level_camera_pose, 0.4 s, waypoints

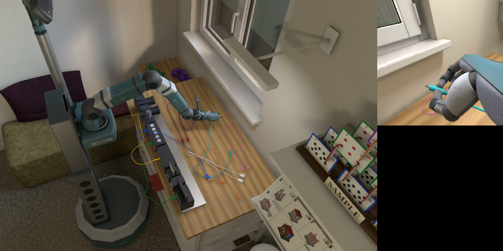R 232 1376 1312, 43 59 68, 87 -6 -50, 0, tips 18 34 107, 19 53 109, 6 45 63. Base. Camera 2351, 3 75 66, 100 -4 0
R558844578543559568587494450000t500500500i500500500m500500500 B500500500

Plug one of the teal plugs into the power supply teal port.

R548811590548535580587492451000t501511493i503484488
